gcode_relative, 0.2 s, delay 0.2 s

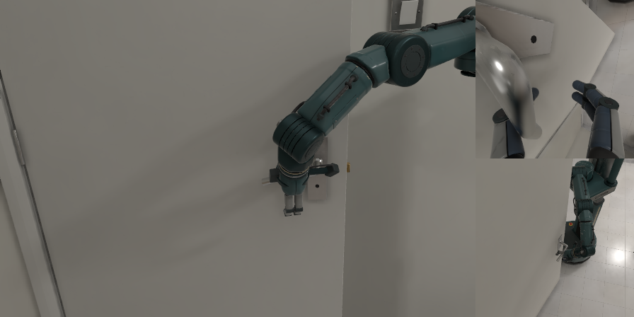R 471 359 961, 37 -49 -79, -52 59 -61, 47, tips 0 -30 122, 10 31 123, -10 31 123. Camera 53 1082 1388, 56 -74 -37, -81 -58 -6

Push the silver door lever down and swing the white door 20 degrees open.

G91 G1 X1.2 Y0.0 Z3.3 A0.3 B-0.2 C0.0 S49.6
